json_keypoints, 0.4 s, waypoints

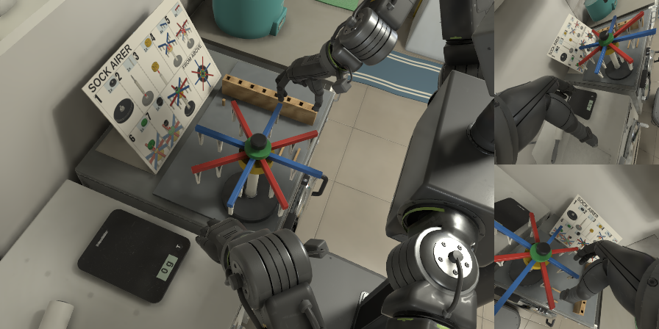R 363 -49 344, -9 1 -100, 99 -7 -9, 60, tips 12 3 104, 20 76 105, 5 76 105, -8 34 56, -18 33 50. L 337 305 344, -6 5 -100, -82 57 8, 81, tips 13 10 103, 18 -89 104, 3 -90 105, -11 -90 102, -24 -88 86. Base. Camera 264 512 939, 18 -52 -83, -91 -42 7
{"right": {"points": [374.3, -50.4, 463.0, 323.3, -46.4, 347.3, 403.2, -51.7, 339.8], "thumb": [12.2, 2.7, 104.5], "index": [20.1, 75.7, 105.4], "middle": [4.8, 75.7, 104.9], "ring": [-8.4, 34.0, 55.6], "little": [-18.2, 33.1, 49.7]}, "left": {"points": [344.9, 298.8, 463.1, 296.1, 333.7, 347.7, 378.3, 276.3, 339.4], "thumb": [12.6, 10.4, 103.3], "index": [17.7, -89.1, 104.2], "middle": [3.3, -89.6, 105.2], "ring": [-10.5, -90.1, 102.1], "little": [-23.7, -87.9, 85.7]}, "base": [0.0, 0.0, 0.000]}

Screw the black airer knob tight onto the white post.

{"right": {"points": [351.9, -75.5, 471.5, 303.2, -84.3, 355.1, 382.1, -70.9, 348.7], "thumb": [12.2, 2.2, 104.4], "index": [20.1, 75.6, 105.4], "ring": [-8.4, 34.1, 55.0], "little": [-18.1, 33.1, 49.3]}, "left": {"points": [344.4, 298.5, 463.3, 295.5, 333.7, 348.0, 377.7, 276.3, 339.5], "index": [17.7, -89.0, 104.3]}, "base": [-0.1, 0.1, 0.000]}
